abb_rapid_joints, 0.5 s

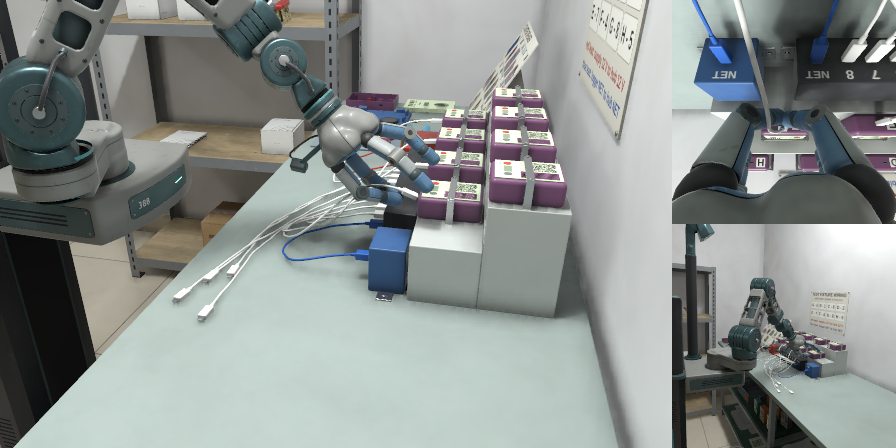R joints 64 -103 24 118 25 0 -16, 595 49 919, 69 3 -72, 48 73 49, 74, tips 0 -10 157, 7 0 155, 0 83 157, -87 0 157. Torso joints 571. Base. Camera 743 -795 1276, -26 86 -44, 96 28 -1
MoveAbsJ [63.7,-103.1,23.8,118.5,24.6,0.3,-16.5], vmax, fine, tool0;
g_MoveTo 74.3;
Set_thumb [0.0,-10.3,157.0];
Set_index [7.0,0.0,155.5];
Set_middle [0.0,83.0,157.5];
Set_ring [-87.1,0.0,157.4];
Set_torso [571.1];
Set_base [0.0,0.0,0.0];

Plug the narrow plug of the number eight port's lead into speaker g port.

MoveAbsJ [62.4,-100.3,23.3,116.0,22.5,5.0,-18.6], vmax, fine, tool0;
g_MoveTo 75.9;
Set_thumb [0.0,-12.1,157.4];
Set_index [11.8,0.0,157.8];
Set_middle [0.0,83.0,157.4];
Set_ring [-87.2,0.0,157.3];
